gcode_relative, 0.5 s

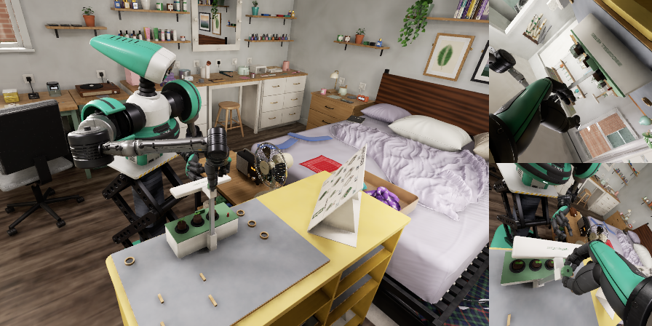R 480 -188 1089, -1 1 -100, -52 86 1, 17, tips 14 29 124, 24 63 125, 6 60 125, -10 40 65, -21 39 58. L 362 -37 996, 100 -4 -1, 4 100 0, 30, tips 15 -24 124, 23 -70 125, 6 -70 126, -10 -40 66, -21 -39 60. Base. Camera 901 -813 1583, -39 78 -48, 88 47 6

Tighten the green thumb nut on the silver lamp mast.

T1 G91 G1 X-1.6 Y-3.1 Z-0.9 A-0.6 B0.4 C-55.0 S1.7
T1 M100 (thumb) 1.3 3.5 -1.4
T1 M100 (index) 0.0 -3.3 -1.0
T1 M100 (middle) 0.3 -1.7 -0.9
T1 M100 (ring) 0.1 -0.2 -3.8
T1 M100 (little) 0.7 0.1 -2.3
T2 G91 G1 X0.0 Y0.0 Z0.0 A0.0 B0.0 C0.0 S30.3
